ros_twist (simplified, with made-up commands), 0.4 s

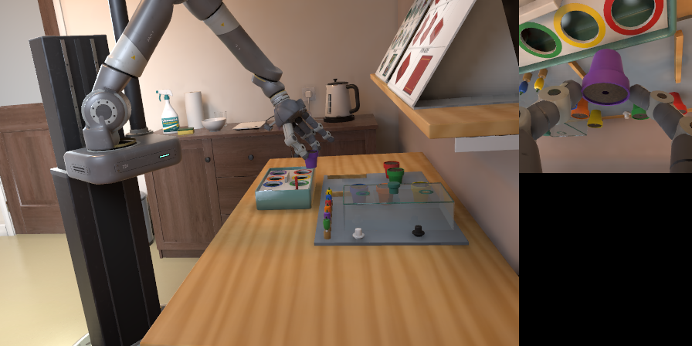R 395 478 134, 50 5 -86, -14 99 -2, 46, tips 0 -36 176, 30 110 168, 0 34 178, -30 110 169. Base. Camera 1184 -564 422, -68 69 -26, 73 68 -9

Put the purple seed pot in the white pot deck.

twist: {linear: {x: -0.220, y: -0.049, z: -0.003}, angular: {x: 0.00, y: 0.01, z: -0.59}}
gripper: {position: 0.032}
thumb: {thumb_x: 0.000, thumb_y: 0.000, thumb_z: 0.000}
index: {index_x: 0.000, index_y: 0.000, index_z: 0.000}
middle: {middle_x: 0.000, middle_y: 0.000, middle_z: 0.000}
ring: {ring_x: 0.000, ring_y: 0.000, ring_z: 0.000}
cmd_vel: {linear: {x: 0.000, y: 0.000}, angular: {z: 0.000}}
